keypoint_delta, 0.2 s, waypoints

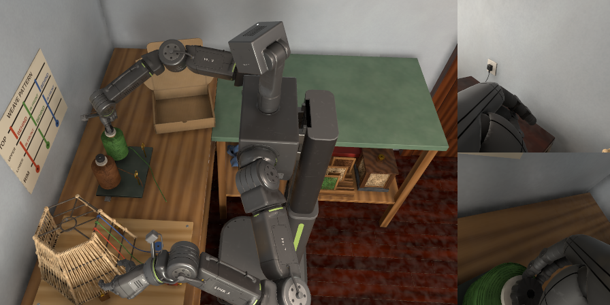R -470 1170 1019, 7 98 -20, -36 21 91, 26, tips 13 19 105, 21 57 106, 5 58 105, -8 34 48, -18 34 43. L -284 932 352, -67 58 46, 59 5 81, 30, tips 12 -10 104, 12 -69 105, 6 -36 62, -9 -34 55, -18 -33 50. Base. Camera 1358, 0 79 61, 100 0 0

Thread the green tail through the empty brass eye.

R516499501448503509494497486t501524492i498486496m500490497r500500500l500500500 L500500501t500500500i500500500m500500499l500500500 B500500500
